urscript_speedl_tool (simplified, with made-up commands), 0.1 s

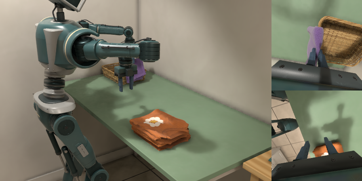R -54 598 1569, 0 100 0, 85 0 53, 50. L -28 617 2132, 11 99 8, -53 -1 85, 9. Base. Camera 1579, 0 36 93, 100 1 0

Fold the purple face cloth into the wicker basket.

right: speedl(in_tool([0.000, 0.000, 0.000, 0.00, 0.00, 0.00]), a=5)
right: rq_move(140)
left: speedl(in_tool([0.006, 0.097, 0.023, 0.00, 0.00, 0.00]), a=5)
left: rq_move(243)
set_base([0.000, 0.000, 0.00])
